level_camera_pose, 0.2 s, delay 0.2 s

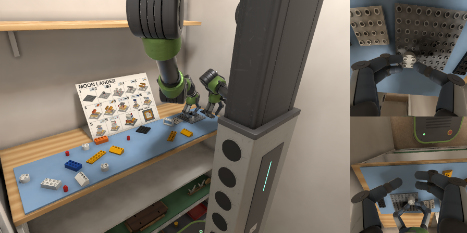R 225 524 1086, 0 100 0, -74 0 -67, 23, tips 0 -20 130, 12 20 130, -12 19 130. L 116 588 1208, 0 100 0, 75 0 66, 19, tips 0 17 127, 12 -18 130, -12 -18 130. Base. Camera 626, 1 44 90, 100 -3 0
R556631521500600500426500433023t500500500i500500500m500500500 L529647552500600500575500566019t500500500i500500500m500500500 B500500500

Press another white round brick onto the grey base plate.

R548631517499600501424500435023 L519626544500600500572500570022t500502502m500499501
